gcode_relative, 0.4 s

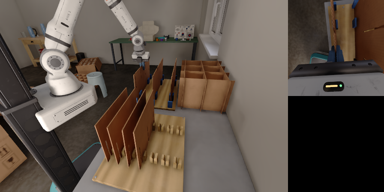R 540 -165 173, 30 10 -95, 32 -95 0, 3. Base. Camera -224 -718 502, 69 51 -52, 56 -82 -6

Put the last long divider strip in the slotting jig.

G91 G1 X0.0 Y0.0 Z0.0 A0.0 B0.0 C0.0 S27.7
